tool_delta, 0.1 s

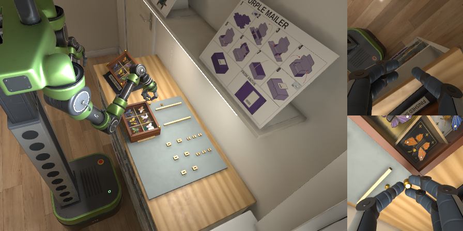R -32 1062 1067, 4 99 13, -96 0 27, 3, tips 0 -10 145, 12 15 146, -12 6 146. L -529 1075 1345, 0 100 0, 34 0 94, 22, tips 0 20 145, 12 -19 146, -12 -19 147. Base. Camera 1982, 8 75 66, 99 -11 0

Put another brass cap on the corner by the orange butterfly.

R495532500499500500497t500502499i500497499m500499499 L500500500500500500499t500500500i500500500m500501500 B500500500
